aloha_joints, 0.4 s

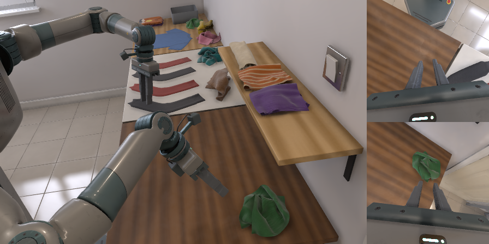R joints 67 44 -70 106 -134 81 37, 727 -253 922, 54 -2 -84, 29 -93 21, 32. L joints 86 53 -90 111 -84 87 -88, 528 268 932, -14 -10 -98, -57 82 0, 30. Torso joints 709. Base. Camera 643 -810 1528, 2 83 -56, 99 -10 -11
[1.493, 0.924, -1.563, 1.931, -1.459, 1.524, -1.530, 0.23, 1.164, 0.764, -1.213, 1.845, -2.333, 1.422, 0.650, 0.25, 0.709, 0.000, 0.000, 0.000]

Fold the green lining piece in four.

[1.493, 0.924, -1.563, 1.931, -1.459, 1.524, -1.530, 0.23, 1.104, 0.749, -1.166, 1.714, -2.296, 1.378, 0.757, 0.25, 0.709, 0.000, 0.000, 0.000]
